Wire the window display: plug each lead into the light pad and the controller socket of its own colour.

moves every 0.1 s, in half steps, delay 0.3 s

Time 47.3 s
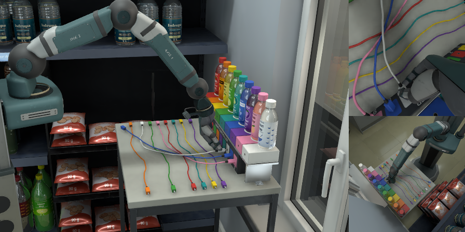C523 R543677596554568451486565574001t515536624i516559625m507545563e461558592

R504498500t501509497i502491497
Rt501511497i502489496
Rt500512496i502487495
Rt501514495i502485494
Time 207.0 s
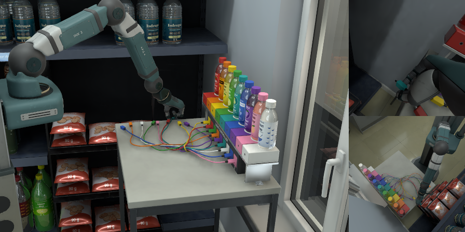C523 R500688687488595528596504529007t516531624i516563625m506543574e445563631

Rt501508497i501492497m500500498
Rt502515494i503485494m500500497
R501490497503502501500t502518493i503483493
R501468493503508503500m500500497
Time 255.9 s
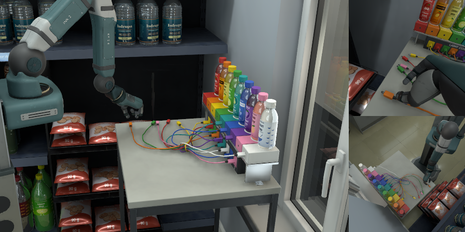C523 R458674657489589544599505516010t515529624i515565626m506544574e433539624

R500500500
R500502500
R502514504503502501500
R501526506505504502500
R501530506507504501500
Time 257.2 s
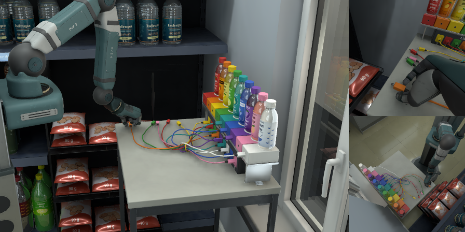C523 R456684661489587548598503517010t515529624i516564625m506544574e437551631

Rt500504500i500495500
Rt500504500i500495500
Rt500504500i500495500
Rt500504500i500494500
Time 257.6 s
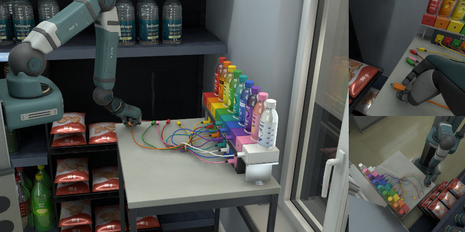C523 R456684661489587548599503517006t515532624i516562626m506544574e437551631

Rt500503499i500495498
Rt501510496i502488495m500500497
R497504499t502517493i503482492
Rt502519493i503482493m500500497
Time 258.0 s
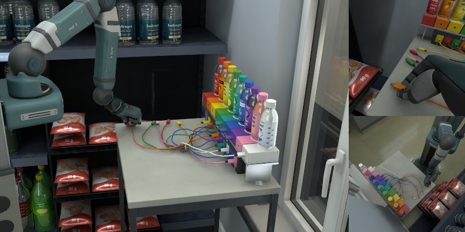C523 R456684661489587548599503517002t515534625i516559626m506544574e437551631

R499498498t502519493m500500497
R499478498502506505500m500500497
R501454497504510509500t502516495i503485494m500500497
R502426495506518515500t501509498i502491497m500500497
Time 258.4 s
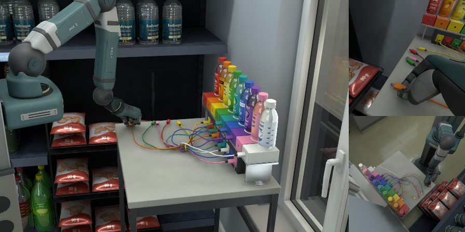C523 R456684661489587548598503517001t515535624i516557625m506544572e437551631

R506412493508522518500t501508498i501493498m500500497
R514418492511528519500t501509497i501492497m500500497
R520436491511530519500m500500497
R525452491510532522500m500500497
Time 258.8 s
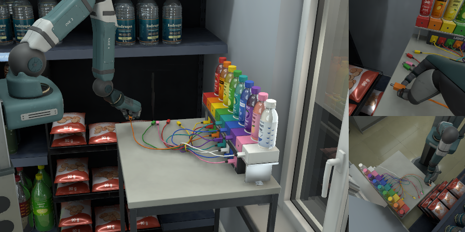C523 R456674661487584552599510508001t515534624i517557625m506544568e433543627

R527460492510532522500t501508498m500500497
R529466492511532519500m500501498
R530470489510532517500
R531472491510532517500i501492498
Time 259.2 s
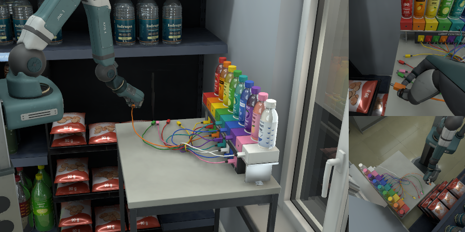C523 R460662660487579560597523491001t515535624i516558625m506544565e425529617

R531474491508532518500
R533474490508532518500
R533476490508534518500
R534476492510534517500
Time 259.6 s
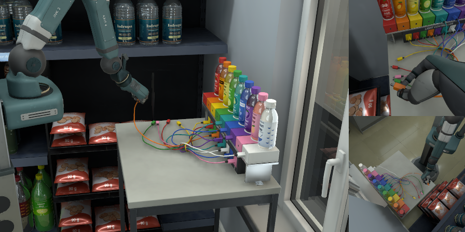C523 R466655658491573568589537472002t515534624i516558625m507545563e422524611

R535480491510534517500t501509497i501491496
R538482492509534516500t501508498i501492497
R542486492509534516500
R550490493509534516500
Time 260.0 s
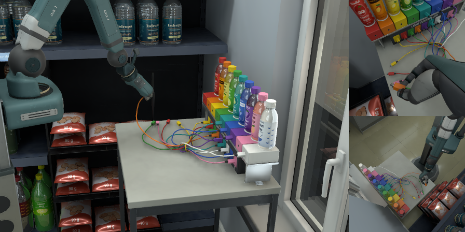C523 R473649657500566575572552454002t515535624i516558626m507545563e420522607

R554494494507534516500t501509497i501491497
R564502496507536516500t502511496i502489496
R574512498508536514500t502513496i502487496
R586526501507534512500t502514495i503485494
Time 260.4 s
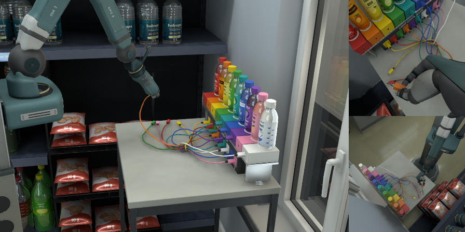C523 R483647656511562578553563442002t515535624i516558625m507545563e421522605

R597536503507532510500t502516494i503483493
R596538504504528509500t502518493i503481492
R587534503503524507500i503482493
R570526504502518505500
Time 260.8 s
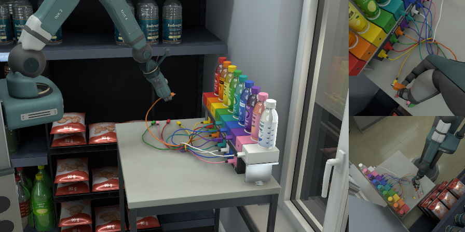C523 R499650656524560577531570436001t515535624i516558625m507545563e428526607

R559520505503512503500
R553518505503508501500t502514495i502484494
R551516506500506500500t502508498i500490496
R546514506500504500500t502506499i499491497
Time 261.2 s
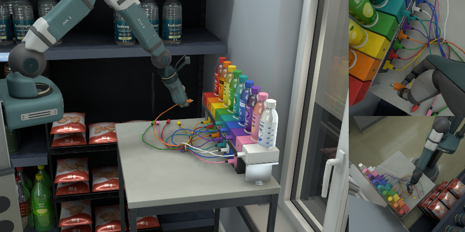C523 R515656657532559574517573434001t515536623i518558626m507545563e439537611

R540512506
R524506505t502508498i501492498
R509502500
hold
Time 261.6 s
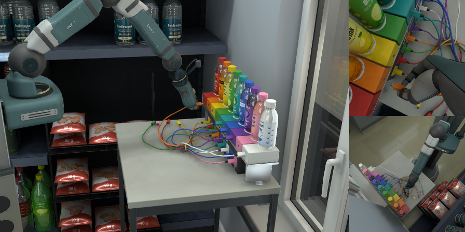C523 R525659659534559573514574434002t515534624i516558625m507545563e445544612

hold
R500500500500502500500
R504500500501504502500
R508502499500506504500
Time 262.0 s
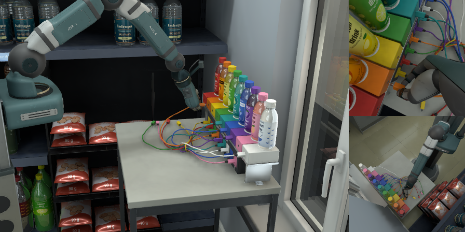C523 R527660659534559573514574434002t516535624i517558626m507545563e447546612

R511502500500506504500
R511502500
R510500502
R510498502
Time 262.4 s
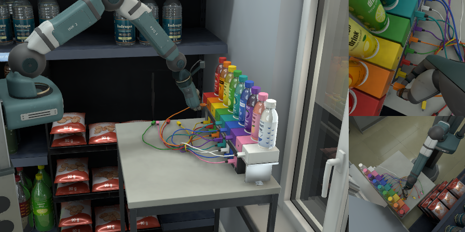C523 R528660659535560572511574434002t516535624i517558626m507545563e447547613

hold
Rt502510497i501490496
Rt502512496i501488495
Rt503514495i502486494
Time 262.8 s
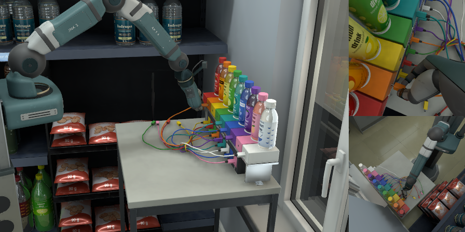C523 R530660659536560572510574434002t515535624i517558626m507545563e448548613

Rt503518493i503482493
R503500501501504502500t504527488i505473487
R503500503503508503500t505530485i506470484
R504500505502508504500t505530486i506469484
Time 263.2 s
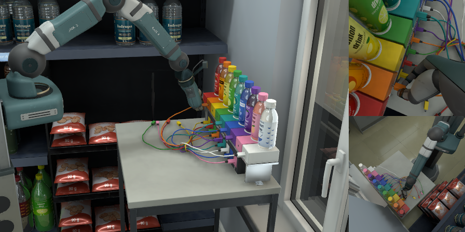C523 R530660659536560572510574434001t515535624i516558625m507545563e448548613

R506500504502506504500
R511498504500506504500t506529486i506468483
R513496505499506507500
R517496508499508507500
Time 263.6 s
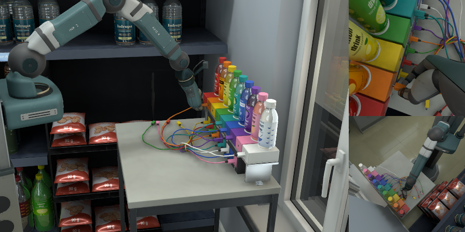C523 R531660660537560571505575434000t514537623i516558625m507545563e448548613

R517496510499508507500
R517496510499508507500
R517494510499506507500
R517494510500504504500
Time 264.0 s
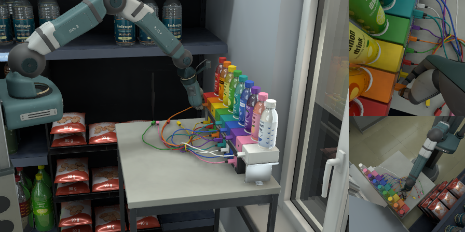C523 R532660660538562569498575433000t513537623i516558625m507545563e449550614

hold
Rt511527488i507467483
hold
R511498506t509521491i505473488
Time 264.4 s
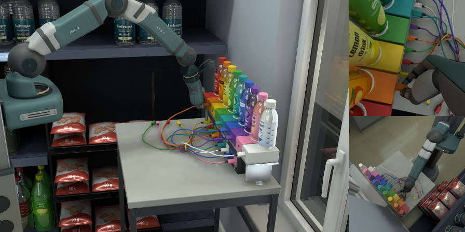C523 R533660661537565566492573433000t511539622i516559626m507545563e450552614

R505500502t504508497i502489496
R499504498t500499500i500501500
R498506496t500497500i500503500
R498502495t500496500i500505500
R492490486500502500500t502494501i499506500m500501503
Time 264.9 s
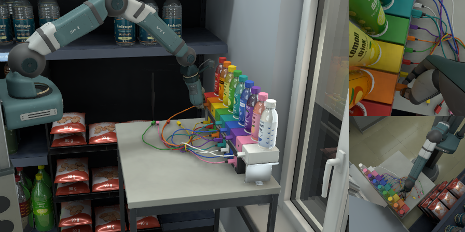C523 R533660661537565567492574433000t511538622i516560626m507545563e450552614

R482476475t504493501i499503499m500499507
R464470472498492496500t504495501m500499504
R451474478497480493500i500499500m500498507
R448482490495470489500m500501504
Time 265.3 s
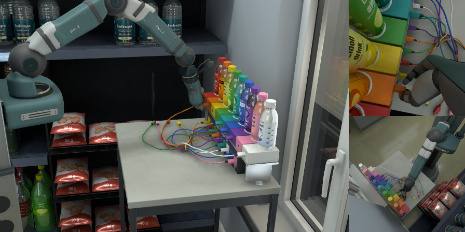C523 R532659659538564566492574433008t511532623i515565626m507545564e449550613

R449488498493464488500
R460494503493462488500m500500502
R472498506493464488500m500500502
R482500508492464486500
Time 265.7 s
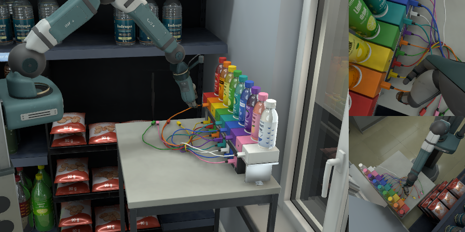C523 R523654655533564570503573431011t514528624i515565626m507544571e444541610

R487502510492464486500m499500501
R489502509490464487500m499499501
R491504510490464487500
R493504510491464484500
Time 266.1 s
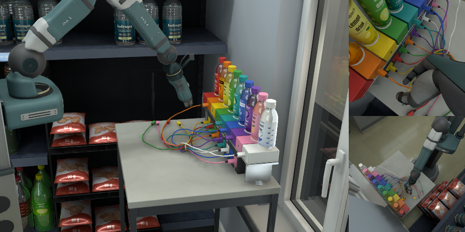C523 R516654656519566573531567432011t514528624i515565626m507544573e440537609

R493504510491464484500
R494504511489464485500
R497504512489466485500
R497506512489466485500
